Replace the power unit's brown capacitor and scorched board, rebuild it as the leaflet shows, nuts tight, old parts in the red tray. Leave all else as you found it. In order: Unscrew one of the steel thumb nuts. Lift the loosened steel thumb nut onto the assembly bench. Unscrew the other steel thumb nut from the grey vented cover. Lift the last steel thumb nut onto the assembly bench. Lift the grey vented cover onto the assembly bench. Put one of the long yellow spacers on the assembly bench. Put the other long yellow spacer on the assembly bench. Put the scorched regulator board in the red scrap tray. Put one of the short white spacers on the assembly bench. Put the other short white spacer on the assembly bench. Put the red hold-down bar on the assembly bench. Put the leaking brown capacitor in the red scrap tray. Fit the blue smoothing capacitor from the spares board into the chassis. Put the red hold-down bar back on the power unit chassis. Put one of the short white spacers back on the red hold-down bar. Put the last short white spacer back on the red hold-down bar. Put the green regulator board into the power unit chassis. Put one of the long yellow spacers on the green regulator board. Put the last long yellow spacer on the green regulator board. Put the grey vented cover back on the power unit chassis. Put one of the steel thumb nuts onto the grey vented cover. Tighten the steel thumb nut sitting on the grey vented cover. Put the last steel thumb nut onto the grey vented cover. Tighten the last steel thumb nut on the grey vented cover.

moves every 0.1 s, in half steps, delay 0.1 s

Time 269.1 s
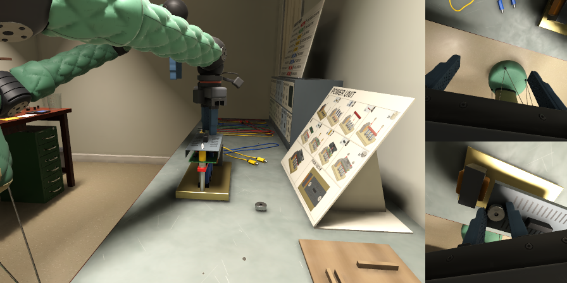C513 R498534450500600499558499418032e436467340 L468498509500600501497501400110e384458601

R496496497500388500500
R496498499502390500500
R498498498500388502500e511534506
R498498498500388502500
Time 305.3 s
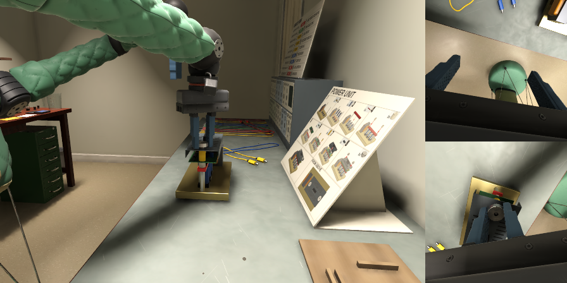C513 R495534412500600500406500465024e420458312 L468498509500600501497501400110e384458601

R498498498500568500508
R498498498500526500500
hold
R496494499500492500500
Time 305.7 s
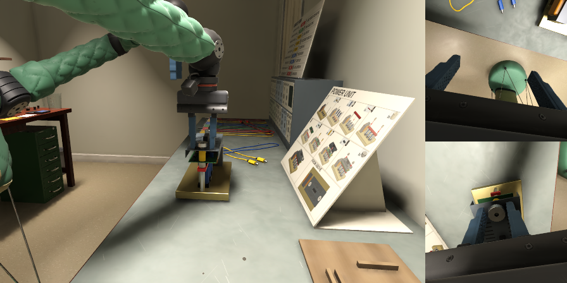C513 R495534412500600500400500506032e419454313 L468498509500600501497501400110e384458601

R496494499500454500500
R496496497500412500500e516532498
R498498498500392500500
R498498498500388500500
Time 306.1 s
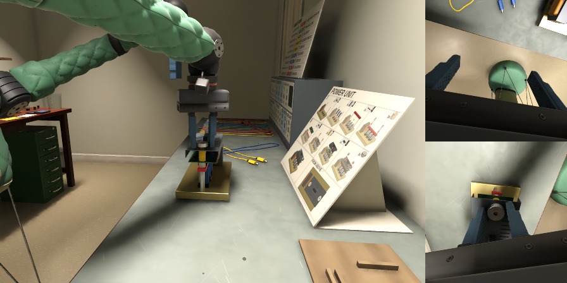C513 R495534412499600500406499465032e419456312 L468497509500600501497501400110e384458602

R498500498500388500500
R498498498502388500500e516538498
R498496500502386500500
R498496500500390498500
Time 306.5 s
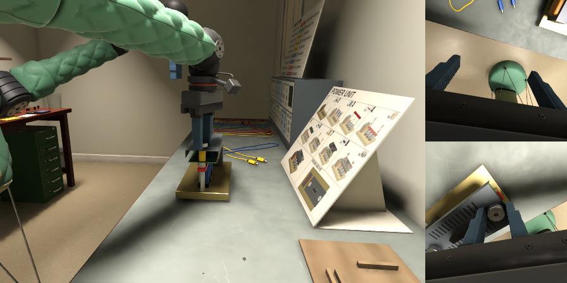C513 R495534412499600500462500407032e421463310 L468498509500600501497501400110e384458602

R496498497500388498500e514536500
R498498498500390500500
R498498498500388500500
R498498498500390500500e514532502
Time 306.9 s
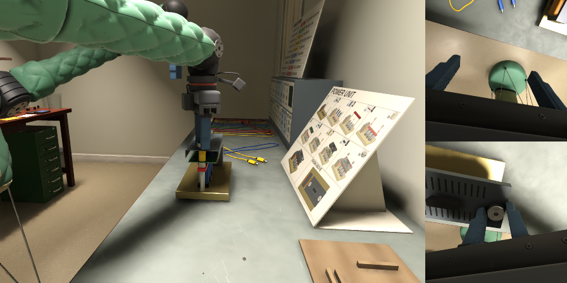C513 R495534412500600499542500409032e423469308 L468498509500600501497501400110e384458602

R498498498500388500500
R496496499500390500500e512528504
R496498499502388500500
R498496498500390500500
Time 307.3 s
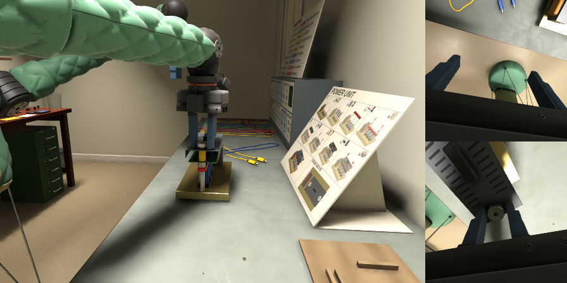C513 R495534412500600500595500469032e424475307 L468498509500600501497501400110e384458602

R498498498500390500500e513526508
R498498500500388500500
R498496500500388500500
R498498498500388500500e511528506
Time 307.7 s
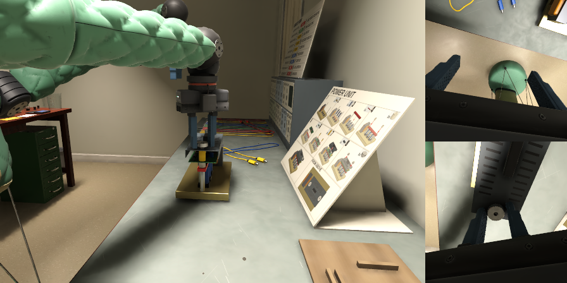C513 R495534412500600500588500548032e425479306 L468498509500600501497501400110e384458602

R498498498500388500500
R498498498500390500500e509524505
R496498497500390500500
R498496498500386500500e509520507
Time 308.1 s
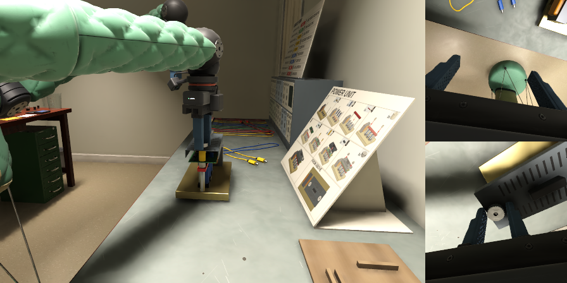C513 R495534412500600500526500597032e426483306 L468498509500600501497501400110e384458602

R498498498500386500500
R498496500500396500500
R496498497500436500500
R496498497500476500500
